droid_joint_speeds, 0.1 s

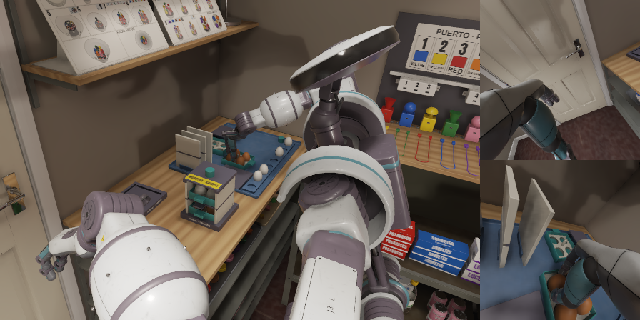R joints -40 89 38 115 37 -66 97, 549 -626 53, 0 -1 -100, 59 -80 0, 18, tips 22 32 153, 23 86 155, 9 55 79. L joints 84 94 -54 133 70 -65 45, 547 417 304, 1 0 -100, -100 -1 -1, 119, tips 22 14 152, 30 -130 154, 6 -130 154. Torso joints 472. Base. Camera 99 837 931, 23 -83 -51, -95 -29 5

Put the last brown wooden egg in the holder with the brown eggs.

[0.00, 0.00, 0.00, 0.00, 0.00, 0.00, 0.00, 0.88, -0.009, -0.087, 0.019, -0.013, 0.088, 0.019, 0.000, 0.000, 0.000, 0.00, 0.00, 0.00, 0.00, 0.00, 0.00, 0.00, 0.00, 0.000, 0.000, 0.000, 0.000, 0.000, 0.000, 0.000, 0.000, 0.000, 0.000, 0.000, 0.000, 0.00]
